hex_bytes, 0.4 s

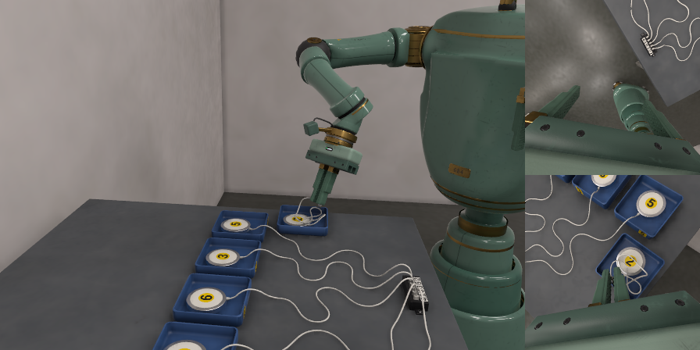R 125 392 924, -33 89 -31, -68 1 73, 7. L 432 196 639, 0 100 0, -55 0 84, 110. Camera 465, 0 35 94, 100 -1 0

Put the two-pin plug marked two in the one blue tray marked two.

81882C95D8057E87EDFFF7FF7FF800800800800000
